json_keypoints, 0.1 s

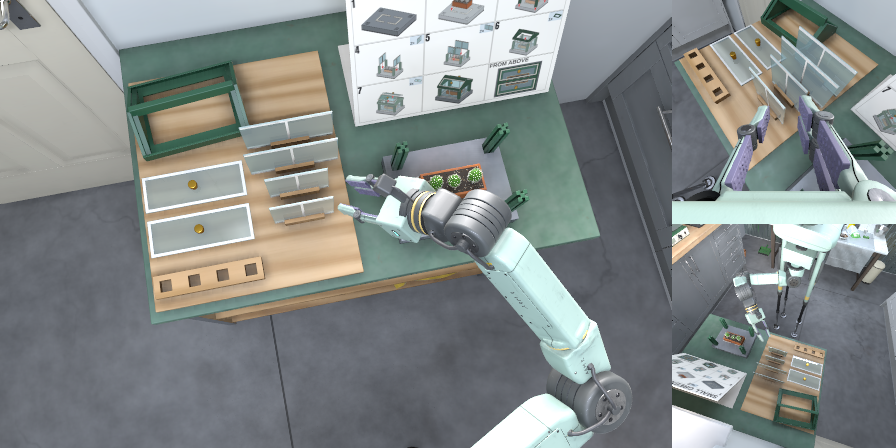R 751 28 179, 38 61 -69, 85 -53 0, 35. Base. Camera 519 84 1035, 22 -2 -98, -8 -100 1
{"arm": {"points": [705.2, -45.1, 262.5, 727.9, 42.7, 179.2, 774.6, 13.5, 179.3]}, "base": [0.0, 0.0, 0.000]}

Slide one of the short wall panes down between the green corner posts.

{"arm": {"points": [720.8, -32.5, 255.1, 729.5, 58.3, 172.4, 780.2, 36.8, 172.4]}}
